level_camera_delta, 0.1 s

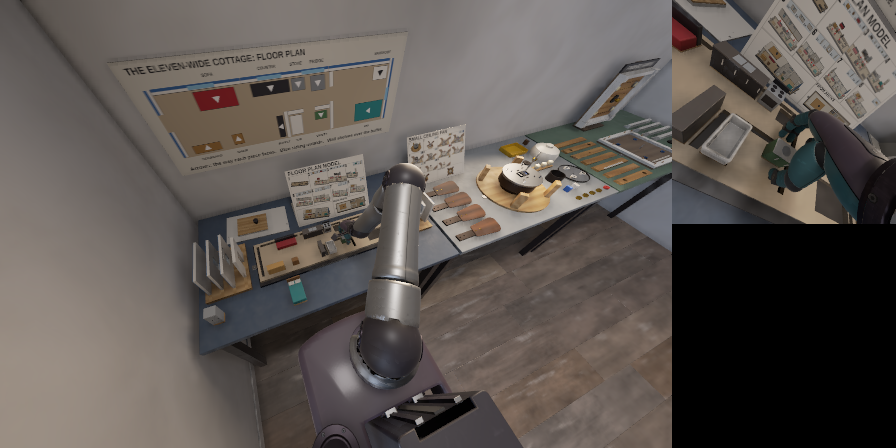R 45 901 633, 2 100 2, -37 -2 93, 52, tips 15 13 124, 23 80 126, 6 80 125, -10 41 61, -22 39 55. Base. Camera 943, 0 78 62, 100 0 0

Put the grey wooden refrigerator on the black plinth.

R500500500500500500501t500500500i501500500m501500500r500500502l501499502 B500500500
